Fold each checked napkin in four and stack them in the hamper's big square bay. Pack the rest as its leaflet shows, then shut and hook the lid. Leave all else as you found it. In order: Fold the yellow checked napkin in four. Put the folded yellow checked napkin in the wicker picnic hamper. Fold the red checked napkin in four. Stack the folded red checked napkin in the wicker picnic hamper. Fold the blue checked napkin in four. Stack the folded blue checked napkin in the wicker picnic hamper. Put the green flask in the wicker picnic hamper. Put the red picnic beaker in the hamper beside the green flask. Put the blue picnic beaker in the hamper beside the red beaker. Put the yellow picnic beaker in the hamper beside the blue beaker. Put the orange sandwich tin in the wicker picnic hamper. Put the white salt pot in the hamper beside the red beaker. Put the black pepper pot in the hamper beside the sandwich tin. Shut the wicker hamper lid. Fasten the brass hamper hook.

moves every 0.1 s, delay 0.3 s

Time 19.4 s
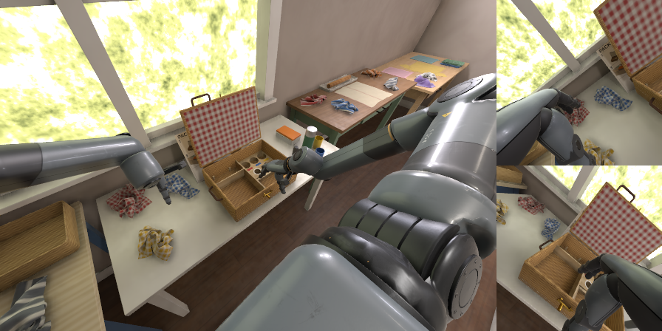C546 R526651372500600500434501575096t517487622i529606624m506607625r482607621e592539319 L424630349499600500566501424096t517513622i529394624m506393625r482393621e412532262 E459546

hold
L499500499
R501500500 B500500498
R502500499 L498500499 B500500496
R504500499500501500500 L498500498500499500500 B500500493
R505500499 L497500497 B500500491
R506499499500501500500 L496499497500499500500 B500500489
R505500499 L494499495500498500500 B500500488
R504500499500501500500 L492500493500498500500 B500500487
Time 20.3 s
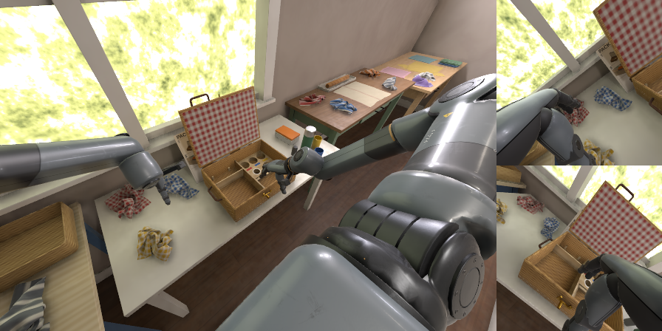C546 R527651372500600500434501575096t517487622i529606624m506607625r482607621e593539319 L423630349499600500566501425096t517513622i529394624m506393625r482393621e412531262 E459546

R503499500 L489500492500498500500 B500500485
R503500499 L487500492500497500500 B500500483
R504500499500501500500 L488500491500497500500 B500500482
R504500500 L487500490500497500500 B500500481
R503500500 L486499488500497500500 B500500480
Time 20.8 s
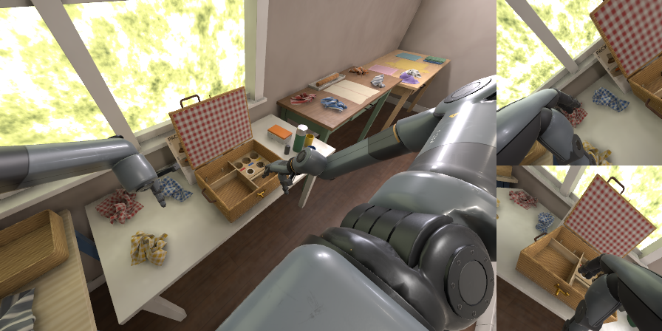C546 R529651371500600500435501576096t517487622i529606623m506607625r482607621e593539317 L419630346499600501568501427096t517513622i529394624m506393625r482393621e410530260 E459546

R502500499 L485500487500496500500 B500500479
R502500499500501500500 L483500486500496500500 B500500478
R502499499 L483500485499496500500 B500500477
R502499499 L483500485499496500500 B500500477
R502500500e503503497 L483500484500495500500 B500500477
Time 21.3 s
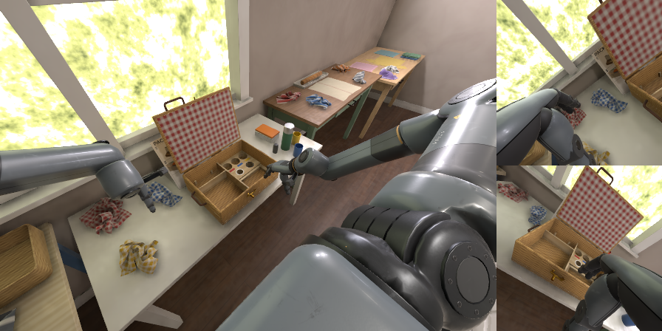C546 R531651371500600499436501577096t517487622i529606623m506607625r482607621e594539316 L411630340499600501573501432096t517513622i529394623m506393625r482393621e406528256 E459546

Re504504497 L482500483500495500500 B500500477
L482499482500495500500 B500500476
R501500499 L483499482500496500500 B500500476
L483500482500496501500 B500500476
L484500482500495500500 B500500477
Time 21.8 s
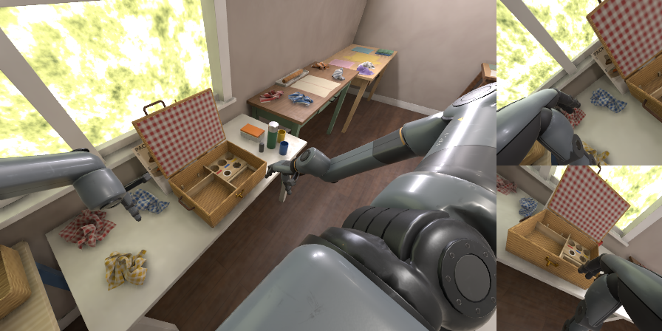C546 R532651371500600499437501577096t517487622i529606623m506607625r482607621e596540315 L402630331499600500578501438096t517513622i529394623m506393625r482393621e401526250 E459546

R498499500 L484500481499495500500 B500500478
L484500481499495500500 B500500479
R498500500 L485501481500496500500 B500500479
R498500500 L486500482500496500500e496494489 B500500480
R498500500 L487500483500496500500 B500500481
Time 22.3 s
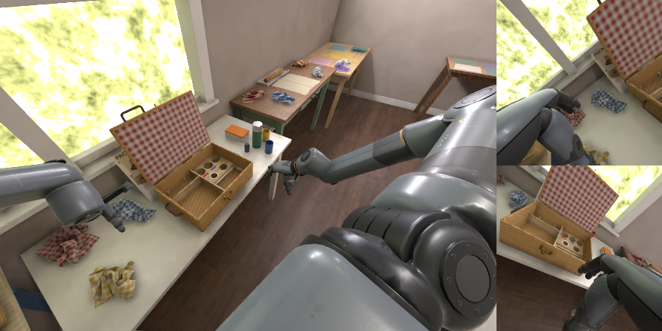C546 R532651371500600499437501577096t517487622i529606623m506607625r482607621e596540315 L392630322499600500584501445096t517513622i529394623m506393625r482393621e397523243 E459546

R498500500500499500500 L488500483500496500500 B500500483
R497500500 L488500483500496500500 B500500484
R496500500 L489500484500496500500 B500500486
R496500500 L491500486499497500500 B500500487
R496499501500499500500 L491500487499497500500 B500500489
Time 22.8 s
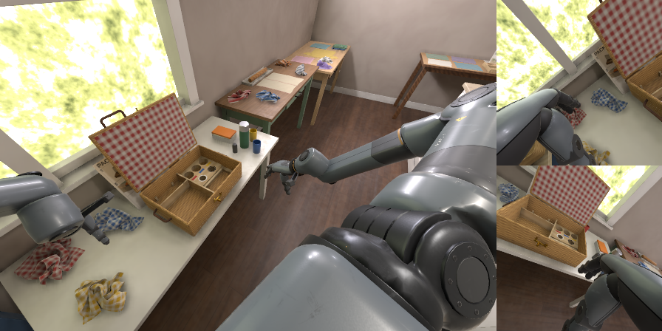C546 R531651371500600499436501577096t517487622i529606623m506607625r482607621e595540315 L385630312499600500588501452096t517513622i529394623m506393625r482393621e394521237 E459546

R496500501 L493500489500497500500 B500500491
R497500500 L494500490500498500500 B500500493
R496499500500499500500 L495500492500498500500 B500500494
R496500500 L496500493
R495500501500499500500 L497500495 B500500498
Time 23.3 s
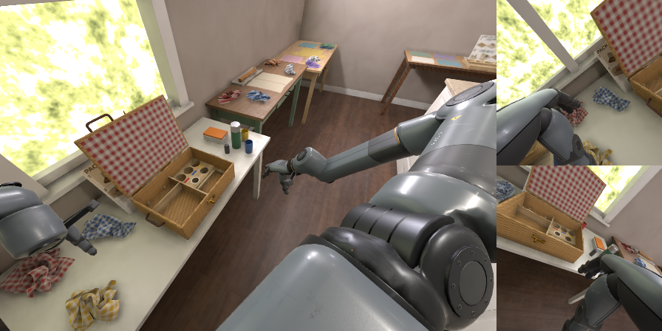C546 R529651371500600499435501576096t517487622i529606623m506607625r482607621e594540317 L380630304499600500591501458096t517513622i529394623m506393625r482393621e392519231 E459546

R495500501e495498505 L499500498
R496500500 L500500498 B501500500
R498500500500499500500 L501499497500499500500 B503500501
R499500500 L502499496 B505500501
R499500501 L503500495 B506500501
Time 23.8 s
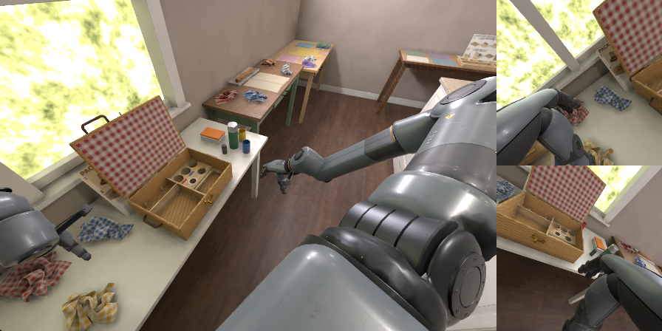C546 R526651372500600499434501575096t517487622i529606623m506607625r482607621e593539319 L378630301499600500591501459096t517513622i529394623m506393625r482393621e391519229 E459546

L504501494 B506500501
L505501494 B507500500
L507500494 B509500500
L507500493 B510500500
R500500500 L507500492e502495499 B511500500
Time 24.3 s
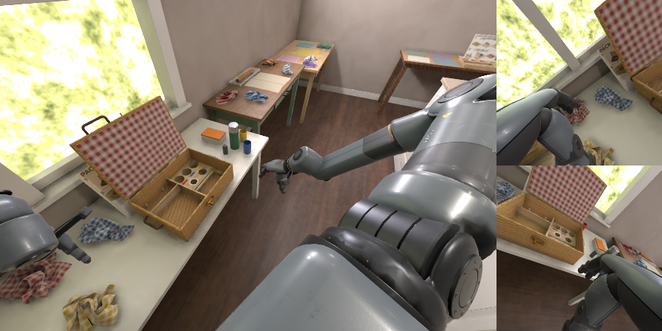C546 R526651372500600499433501575096t517487622i529606623m506607625r482607621e592539319 L379630299499600500592501460096t517513622i529394623m506393625r482393621e391518228 E459546

L507500491 B512500500
L509500491 B513500500
L509500489 B513500500
L509500489 B514500500
L510500488 B515500500
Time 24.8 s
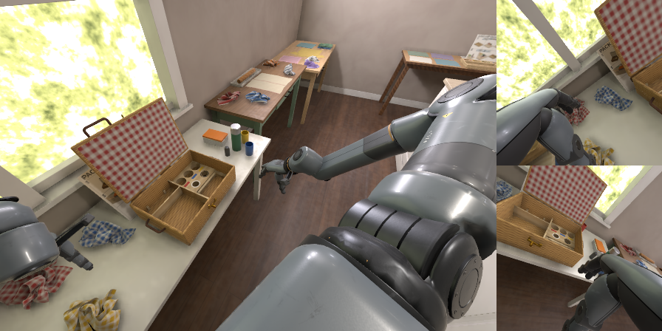C546 R526651372500600499433501575096t517487622i529606623m506607625r482607621e592539319 L383630295499600500592501460096t517513622i529394623m506393625r482393621e391516227 E459546

L510500488 B516500500
L510500489 B516500501
L511500488 B516500501
L511500487 B516500500
L511500487 B517500500
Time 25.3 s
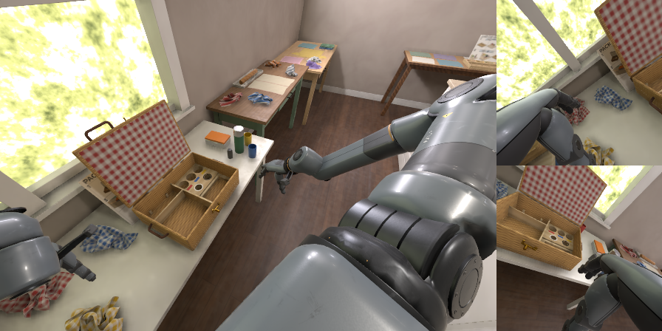C546 R526651372500600499433501575096t517487622i529606623m506607625r482607621e592539319 L388630288499600500592501460096t517513622i529394623m506393625r482393621e391515224 E459546

L512500487 B517500500
L511500487 B517500500
L511500488 B516500500
L511500488 B516500500
L511499487 B516500500
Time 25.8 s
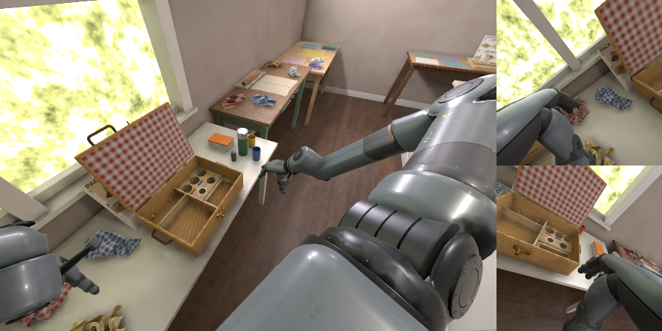C546 R526651372500600499433501575096t517487622i529606623m506607625r482607621e592539319 L395630281499600500592501460096t517513622i529394623m506393625r482393621e391514222 E459546

L511500487 B516500500
L510500488e502497501 B515500500
L509500489 B514500500
L509500490 B514500500
L509500490 B513500500
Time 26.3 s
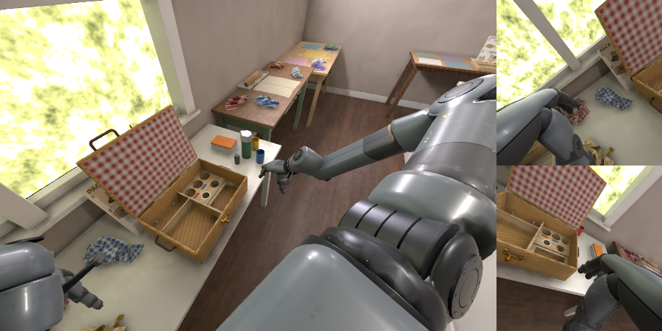C546 R526651372500600499433501575096t517487622i529606623m506607625r482607621e592539319 L401630274499600500592501460096t517513622i529394623m506393625r482393621e391513220 E459546

L508500490 B512500500
L508500491 B511500501
L507500492 B511500501
L507500492 B510500500
L506500494 B508500500
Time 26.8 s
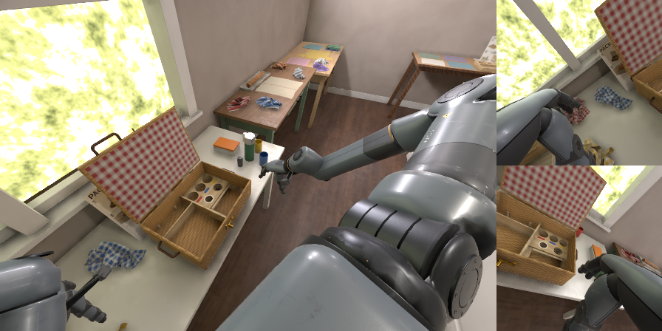C546 R526651372500600499433501575096t517487622i529606623m506607625r482607621e592539319 L406630269499600500592501460096t517513622i529394623m506393625r482393621e391512220 E459546

L505500495 B507500500
L504500495 B506500500
L503499496 B505500500
L502500497 B503500500
L502500498
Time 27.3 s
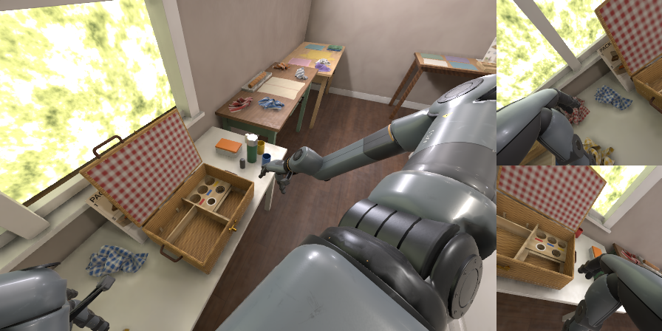C546 R526651372500600499433501575096t517487622i529606623m506607625r482607621e593539319 L409630265499600500592501460096t517513622i529394623m506393625r482393621e391512220 E459546

B501500500
hold
hold
hold
L486496513501502495500e495500476
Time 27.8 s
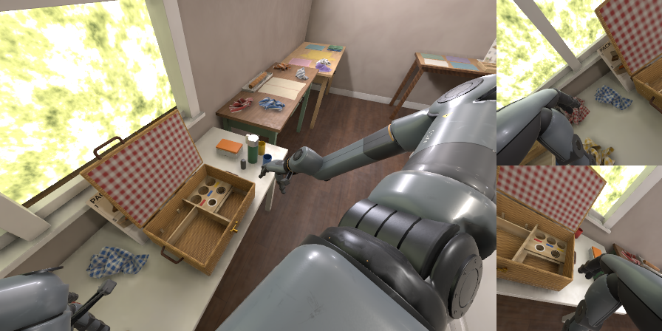C546 R526651372500600499433501575096t517487622i529606623m506607625r482607621e592539319 L410630264499600500592501460096t517513622i529394623m506393625r482393621e391513220 E459546

L472493525501503490500e489507452
L465491528502504488500e489516449
L463491528503504488500e490521457
L463491529503504489500e493519472
L464491530502504489500
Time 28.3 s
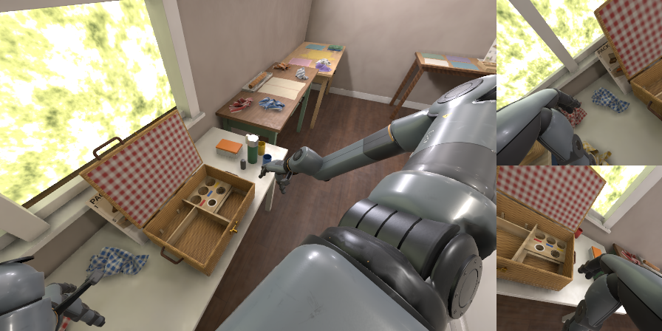C546 R525651371500600499433501575096t517487622i529606623m506607625r482607621e592539318 L404628269506600501591495458096t517513622i529394623m506393625r482393621e388514210 E459546

L466490531502504489500
L466490531503504489500
L465491530503504489500
L464491529503504489500
L464492529503504488500
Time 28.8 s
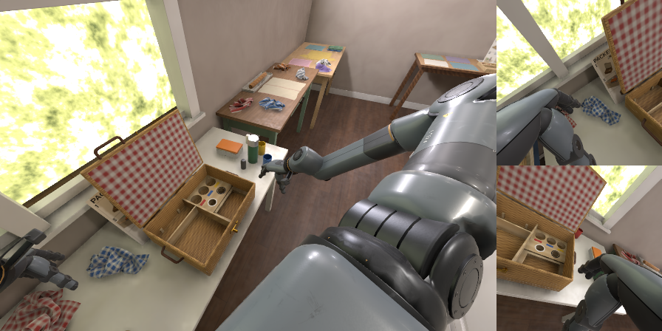C546 R526651372500600499433501575096t517487622i529606623m506607625r482607621e592539319 L386623285528596502584477451096t517513622i529394623m506393625r482393621e385522199 E459546

L467493527503504489500
L481495517502502494500
L495498506501500498500
hold
hold
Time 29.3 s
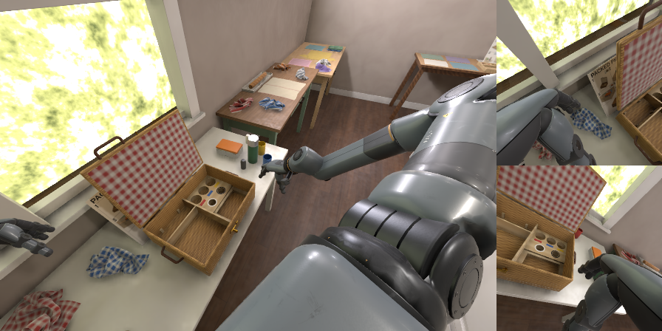C546 R526651372500600499433501575096t517487622i529606623m506607625r482607621e593539319 L368618301548588503573462443096t517513622i529394623m506393625r482393621e382533205 E459546

hold
hold
L499501501
L499501501
hold
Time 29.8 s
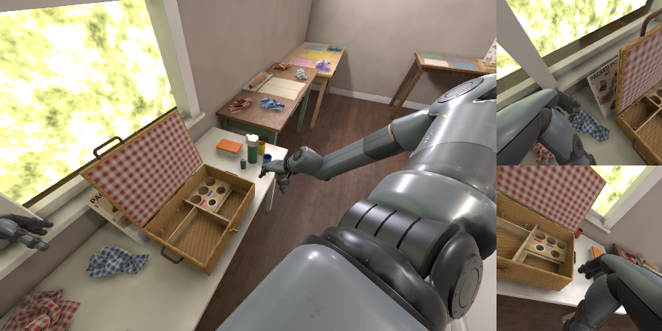C546 R525651372500600499433501575096t517487622i529606623m506607625r482607621e592539319 L367617303549587504572461443096t517513622i529394623m506393625r482393621e381534206 E459546

hold
B501500500
B509500500
L499500500 B523500500
B537500500
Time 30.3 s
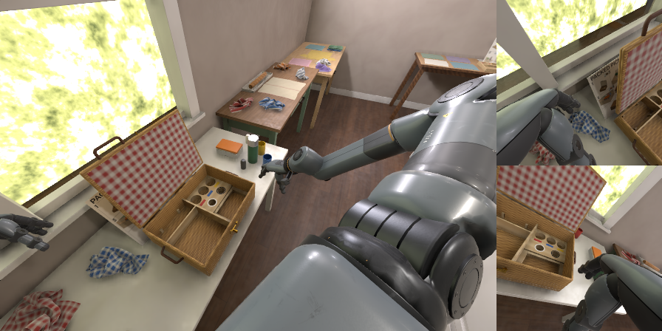C546 R526651372500600499433501575096t517487622i529606623m506607625r482607621e592539319 L367618303549587503572461443096t517513622i529394623m506393625r482393621e381534206 E459546

B546500500
B549500500
B544500500
B533500500
B519500500
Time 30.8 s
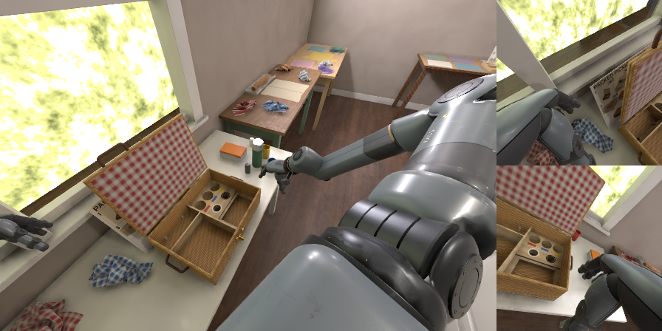C546 R525651372500600500433500575096t517487622i529606623m506607625r482607621e591539320 L366617303549587504572462443096t517513622i529394623m506393625r482393621e380534207 E459546

hold
hold
hold
hold
hold
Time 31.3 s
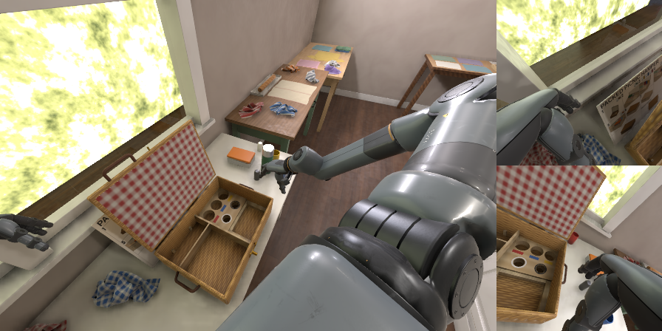C546 R526651371501600499433501575096t517487622i529606623m506607625r482607621e594539317 L367619302550587503572460443096t517513622i529394623m506393625r482393621e383534204 E459546

hold
hold
hold
hold
hold
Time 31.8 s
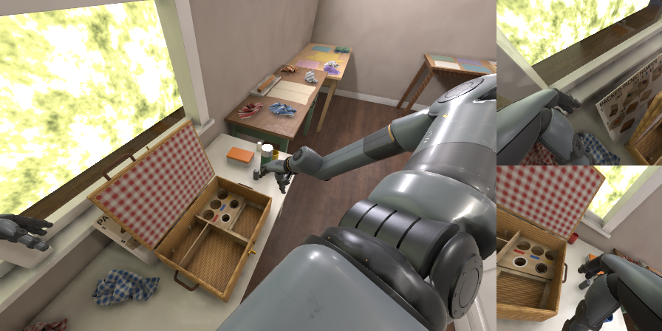C546 R526651371500600499433501575096t517487622i529606623m506607625r482607621e593539318 L367618303550587503572461443096t517513622i529394623m506393625r482393621e382534205 E459546

hold
Re497497502
hold
Re496496504
hold
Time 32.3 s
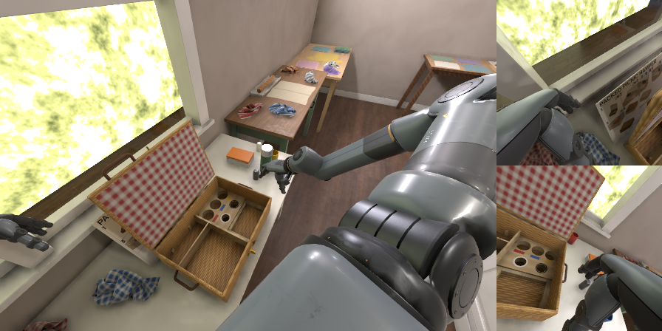C546 R526651372500600499433501575096t517487622i529606623m506607625r482607621e592539319 L366618303549587504572461443096t517513622i529394623m506393625r482393621e381534206 E459546

hold
Re496497503
hold
hold
hold
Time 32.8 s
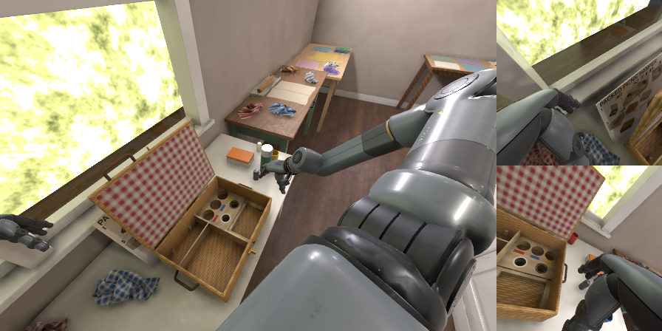C546 R526651372500600499433501575096t517487622i529606623m506607625r482607621e591538320 L366618303549587504572461443096t517513622i529394623m506393625r482393621e381535206 E459546

Re498498502
hold
hold
hold
Re497497502
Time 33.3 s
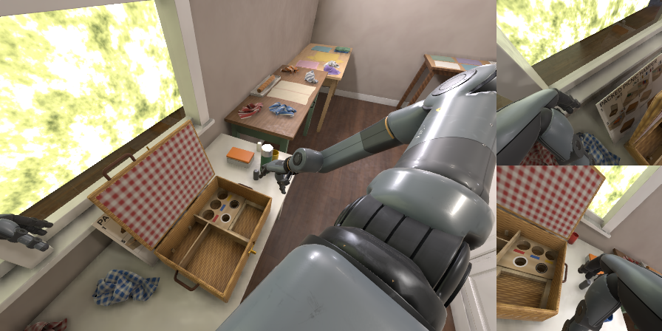C546 R526651371500600499433501575096t517487622i529606623m506607625r482607621e589537321 L367618303549587504572461443096t517513622i529394623m506393625r482393621e381534206 E459546

R500499499 L500501497
R499496492 L501505482500502504500
R501496482 L502510465501505507500
R500495477 L503512457502506508500
R500494477 L503513455501506508500
